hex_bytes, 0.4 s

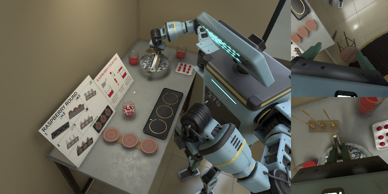R 114 1000 1399, 17 91 38, 92 -1 -39, 15. L 154 722 390, 0 100 0, 43 0 -90, 110. Base. Camera 1970, 1 74 68, 100 -1 0

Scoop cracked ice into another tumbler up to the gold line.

7857FE87080F72F808FFF800800800800800800000800800800
